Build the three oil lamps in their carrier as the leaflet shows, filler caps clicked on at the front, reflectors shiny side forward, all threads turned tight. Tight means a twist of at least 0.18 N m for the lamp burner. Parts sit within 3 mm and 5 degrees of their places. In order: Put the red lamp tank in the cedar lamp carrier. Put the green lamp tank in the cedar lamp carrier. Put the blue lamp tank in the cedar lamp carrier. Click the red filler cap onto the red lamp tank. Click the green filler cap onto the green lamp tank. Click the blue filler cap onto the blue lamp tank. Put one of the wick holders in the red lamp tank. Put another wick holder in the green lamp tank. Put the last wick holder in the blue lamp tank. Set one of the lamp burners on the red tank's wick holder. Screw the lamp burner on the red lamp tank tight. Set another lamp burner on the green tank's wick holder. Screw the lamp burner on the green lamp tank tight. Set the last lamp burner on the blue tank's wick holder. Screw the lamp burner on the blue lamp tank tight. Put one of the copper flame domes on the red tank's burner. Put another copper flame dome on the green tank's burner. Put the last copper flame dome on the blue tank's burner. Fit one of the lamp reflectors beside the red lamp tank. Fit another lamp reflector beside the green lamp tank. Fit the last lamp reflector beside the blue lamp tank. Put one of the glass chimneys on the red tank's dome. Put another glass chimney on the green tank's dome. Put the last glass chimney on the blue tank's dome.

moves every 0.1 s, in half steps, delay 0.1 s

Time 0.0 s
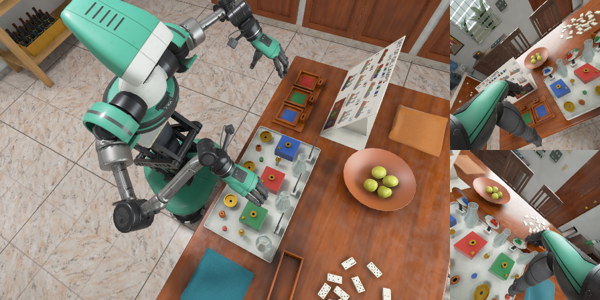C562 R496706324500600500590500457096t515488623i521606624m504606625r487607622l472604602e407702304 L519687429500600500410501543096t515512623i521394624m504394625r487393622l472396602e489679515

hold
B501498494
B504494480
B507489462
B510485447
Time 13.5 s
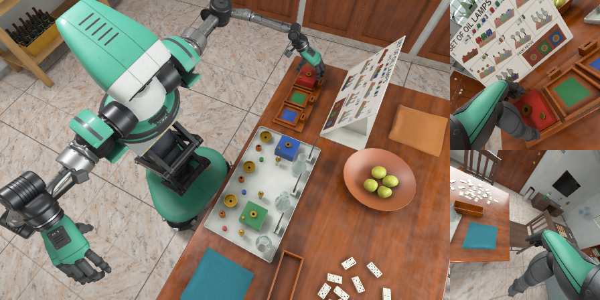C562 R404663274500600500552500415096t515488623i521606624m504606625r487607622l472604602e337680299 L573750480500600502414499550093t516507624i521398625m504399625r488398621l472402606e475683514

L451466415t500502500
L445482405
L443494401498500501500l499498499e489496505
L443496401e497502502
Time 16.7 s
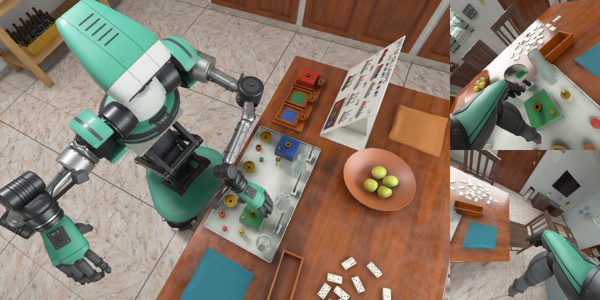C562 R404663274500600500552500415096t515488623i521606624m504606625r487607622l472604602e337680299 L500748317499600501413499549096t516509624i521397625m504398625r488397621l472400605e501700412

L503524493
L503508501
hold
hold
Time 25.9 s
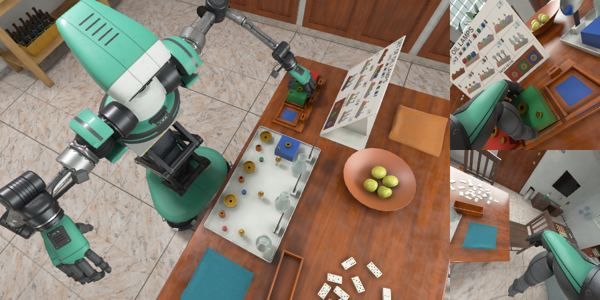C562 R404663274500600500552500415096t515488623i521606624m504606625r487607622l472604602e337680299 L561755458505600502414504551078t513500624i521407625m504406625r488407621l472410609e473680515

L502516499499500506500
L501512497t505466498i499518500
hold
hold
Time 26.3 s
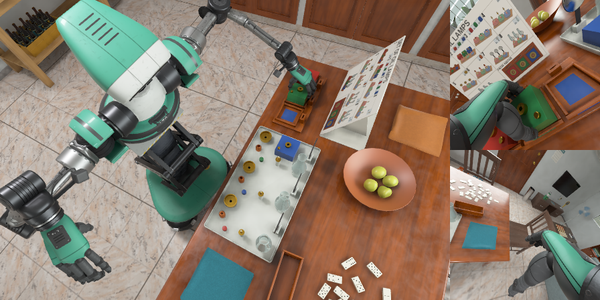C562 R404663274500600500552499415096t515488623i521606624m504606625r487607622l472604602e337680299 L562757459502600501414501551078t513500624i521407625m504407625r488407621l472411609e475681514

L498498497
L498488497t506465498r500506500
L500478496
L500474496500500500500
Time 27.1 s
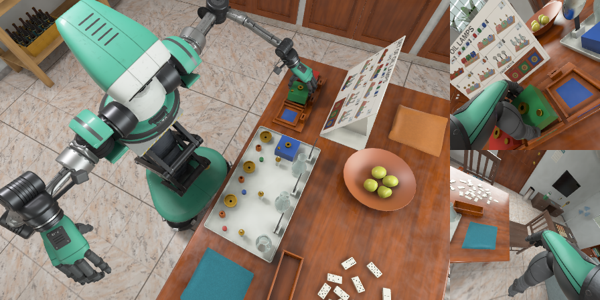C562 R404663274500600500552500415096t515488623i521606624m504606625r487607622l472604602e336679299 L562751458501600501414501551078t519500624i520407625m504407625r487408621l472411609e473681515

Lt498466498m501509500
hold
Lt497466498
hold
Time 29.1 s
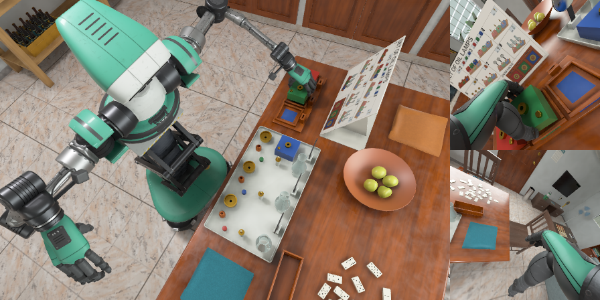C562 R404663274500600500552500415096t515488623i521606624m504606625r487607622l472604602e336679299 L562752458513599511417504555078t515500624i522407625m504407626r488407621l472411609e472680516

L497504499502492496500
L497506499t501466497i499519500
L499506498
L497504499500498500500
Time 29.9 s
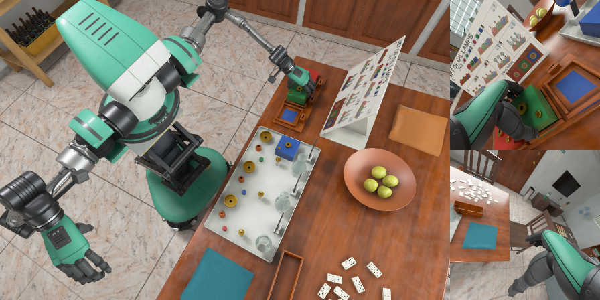C562 R404663274500600500552500415096t515488623i521606624m504606625r487607622l472604602e336679299 L561754458514598513414505551078t515500624i521407625m504407626r488407621l472411609e472680516

L503508501497500507500
L506510501496500509500
L506512501496500509500
L504510502498500508500t502466498r500506500
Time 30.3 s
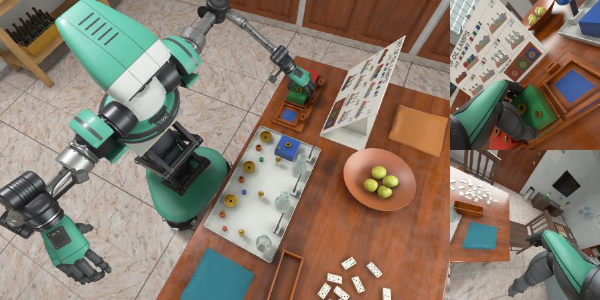C562 R404663274500600500552500415096t515488623i521606624m504606625r487607622l472604602e336679299 L561756458509599511414502551078t515500624i521407625m504407626r488407621l472411609e474681515

L503510501
hold
hold
hold
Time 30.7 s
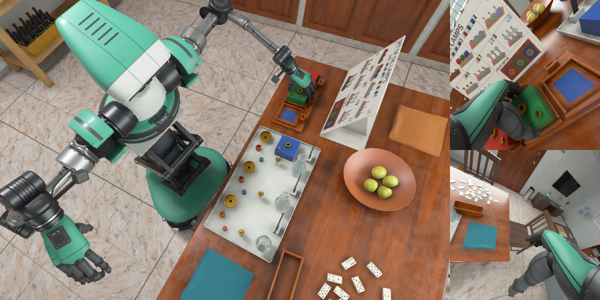C562 R404663274500600500552500415096t515488623i521606624m504606625r487607622l472604602e336679299 L562758458506599511414500551078t516500624i521407625m504407626r488407621l472411609e475681514

Lt500483501i500509501m500505500r500503500
Lt499500500i500501500m500501500r500500501
L500496500t500501500i500499500m500499500r500499500l500499500
L500490500t500501500i500498500m500498500r500498500l500498499
L499474498t500501500i500498500m500497500r500497500l500497499
L497460492t500501500i500497500m500497500r500497500l500496499
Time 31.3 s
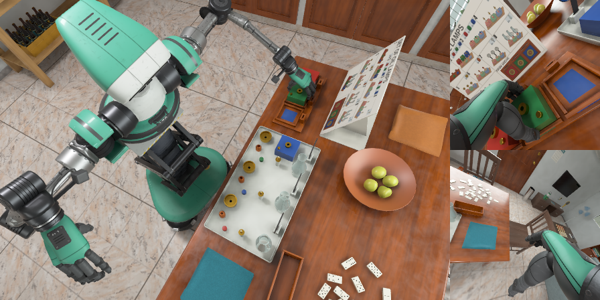C562 R404663274500600500552500415096t515488623i521606624m504606625r487607622l472604602e336679299 L562757458506599511414500551083t515503624i521405625m504405626r488406622l473411609e475681514

L490452469498500501500t500507500i500496501m500492500r500492500l499488495
L484452441497500502500t500506500i500496501m500494500
L479464417497498502500t500503500i500496500
L473478404495498503500
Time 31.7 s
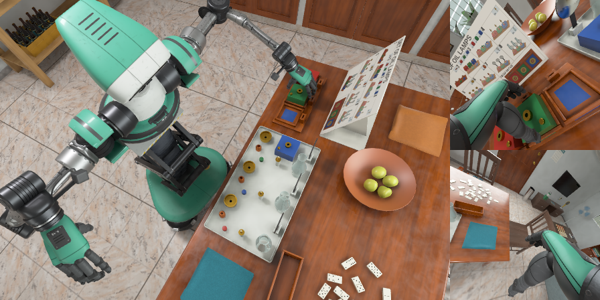C562 R404663274500600500552500415096t515488623i521606624m504606625r487607622l472604602e336679299 L560749452506599510414500551095t515509624i521399626m504398626r488399622l472401605e475681514

L470490399
L471494398495500503500
L471496398495498503500l500499500
L471496398495498503500
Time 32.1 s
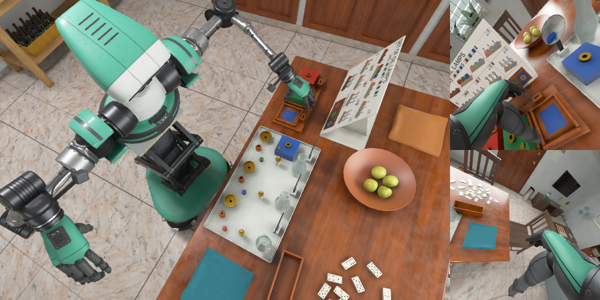C562 R404663274500600500552500415096t515488623i521606624m504606625r487607622l472604602e336679299 L554746432504600507414500550096t515509624i521398625m504398626r488397622l472399604e482683510

L471496398497500502500
L471496398497500502500
L470498399495498503500
L471500400494498501500
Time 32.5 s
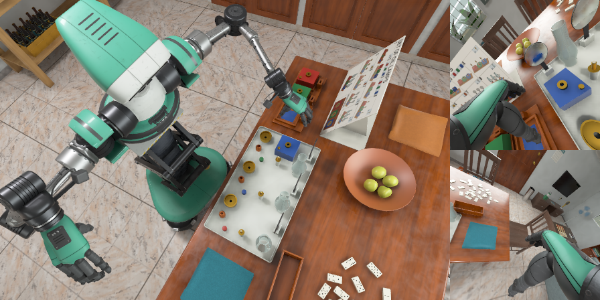C562 R404663274500600500552500415096t515488623i521606624m504606625r487607622l472604602e336679299 L547745411502600504413500550096t515508624i521397625m504398626r488397622l472400605e493688500

L472510407496500500500
L477520418497500502500e539518442
L484528448
L495530477
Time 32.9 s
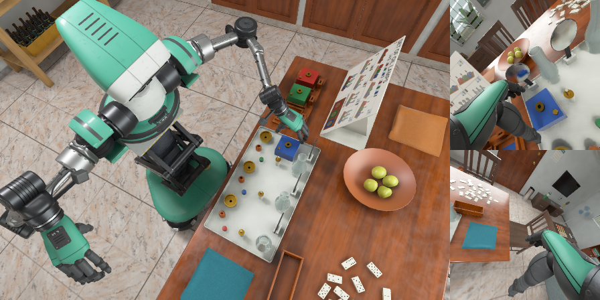C562 R404663274500600500552500415096t515488623i521606624m504606625r487607622l472604602e337680299 L541747392500600501413500549096t515509624i521397625m504398626r488397622l472400605e502694487

L497520495
L497508499497500499500
L498500501
hold
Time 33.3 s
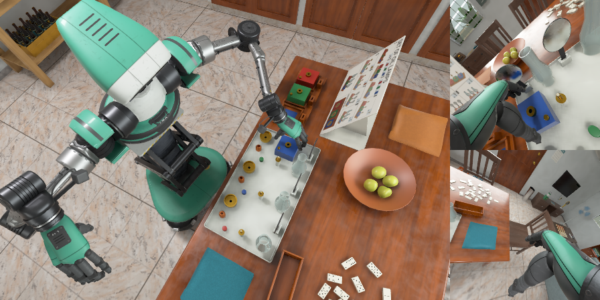C562 R404663274500600500552500415096t515488623i521606624m504606625r487607622l472604602e337680299 L541751389500600500413500549096t515509624i521397625m504398626r488397622l472400605e504695485

hold
hold
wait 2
L501518502
L502536503
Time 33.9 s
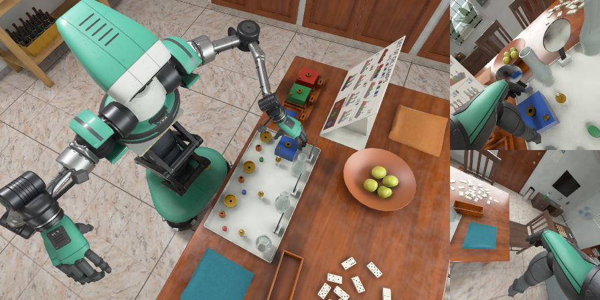C562 R404663274500600500552500415096t515488623i521606624m504606625r487607622l472604602e337680299 L541751389500600500413500549096t515508624i521397625m504398626r488397622l472400605e504695485

L499546503
L499540503
L500526500
hold
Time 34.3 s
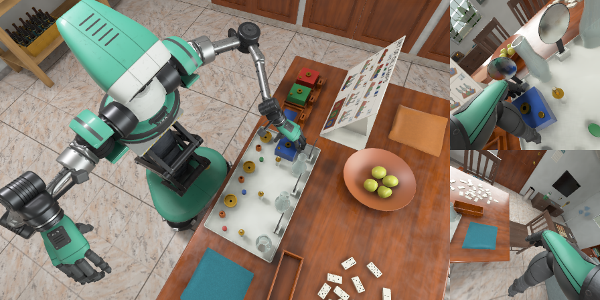C562 R404663274500600500552500415096t515488623i521606624m504606625r487607622l472604602e337680299 L541760389500600500413500549096t515509624i521397625m504398626r488397622l472400605e504697484

hold
hold
L500500500t500494500i500505500m500504499r500505500l500505502
hold
L500502500t500495500i500504500m500505500r500505500l500505502
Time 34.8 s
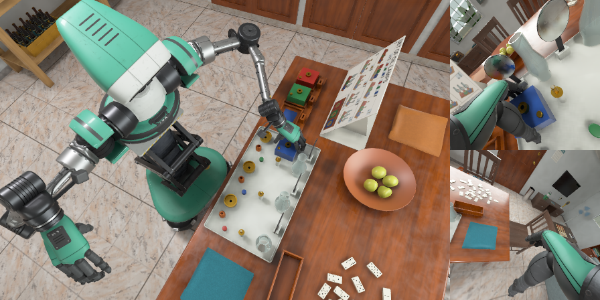C562 R404663274500600500552500415096t515488623i521606624m504606625r487607622l472604602e337680299 L541760389500600500413500549090t515505624i521401626m504400625r488400622l473404607e504697484

Lt500495500i500504500m500506501r500505500l500506502
Lt499494500i500505500m500506500r500505500l499506501
L498500501t499499500m500505500r500505500l499505501
Lt500493501i500502500m500501500r500504500l499496499
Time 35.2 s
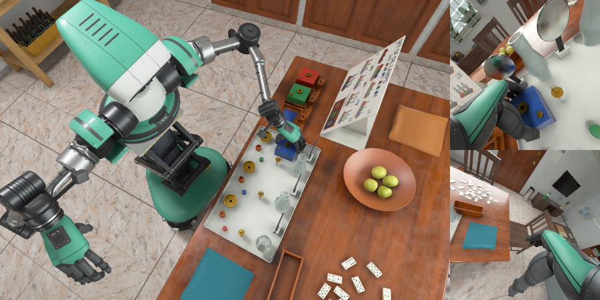C562 R404663274500600500552500415096t515488623i521606624m504606625r487607622l472604602e337680299 L541760389500600500413500549081t516502624i521405625m504405625r488405622l473412609e504697484

Lt500479501i500507501m500503500r500502500l499493498
L498502501501500502500t501466499i499513501m500506500r500503500
Lt501464498i499516501m500508500r500504500l500499500
L503500501t501465497i499518501m500510500r500505501
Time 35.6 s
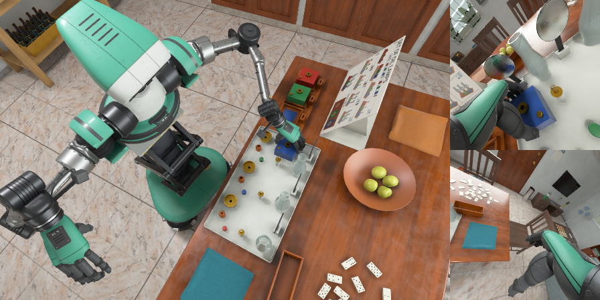C562 R404663274500600500552500415096t515488623i521606624m504606625r487607622l472604602e337680299 L541760389500600500413500549079t515500624i521406625m504405625r488406621l472408608e504697484

Li500518501r500506501
hold
Lr500505500
L500498500
L501492502
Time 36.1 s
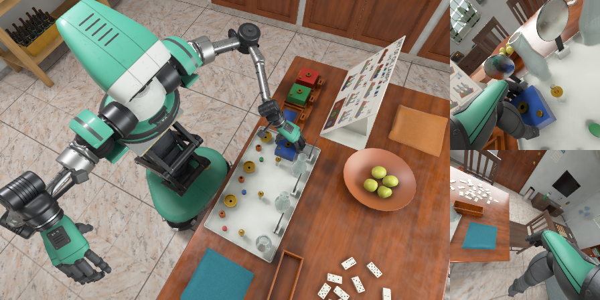C562 R404663274500600500552500415096t515488623i521606624m504606625r487607622l472604602e337680299 L541760389500600500413500549078t516498625i521405625m504405625r487406622l473409608e504697484

L501476506
L502458518499500498500
L506446548501500497500
L509446579502500496500
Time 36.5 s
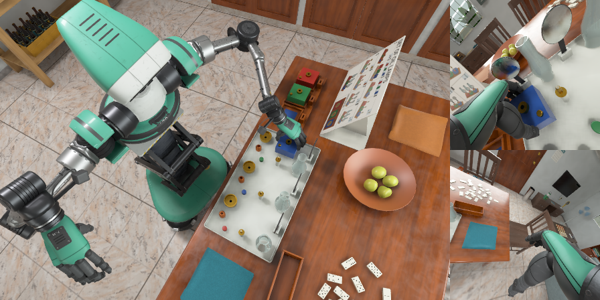C562 R404663274500600500552500415096t515488623i521606624m504606625r487607622l472604602e337680299 L541754394501600500413501549078t516498625i521405625m504405626r487405621l473409608e501695489

L513454600501500494500
L513468607501500494500
L514478609501500494500t499467497r501506501
L514484609501500494500
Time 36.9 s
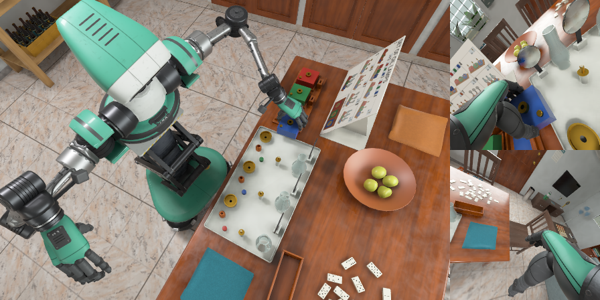C562 R404663274500600500552500415096t515488623i521606624m504606625r487607622l472604602e337680299 L544747412505600501413503549078t516498625i521405625m504405626r487405621l473409608e492689501

L513494603502500496500
L511506592502500496500e441478537
L507520560r500505500
L504528528
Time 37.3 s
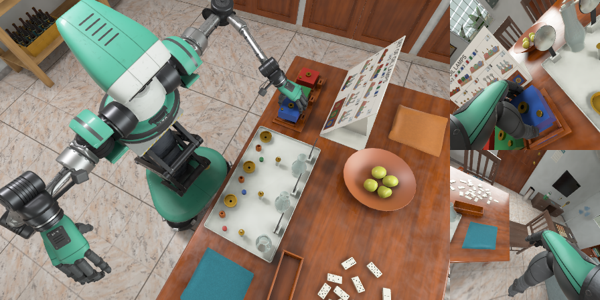C562 R404663274500600500552500415096t515488623i521606624m504606625r487607622l472604602e337680299 L548748433508600502413506549078t516498625i521405625m504405626r488405622l473409609e477682513

L501522509
hold
hold
hold
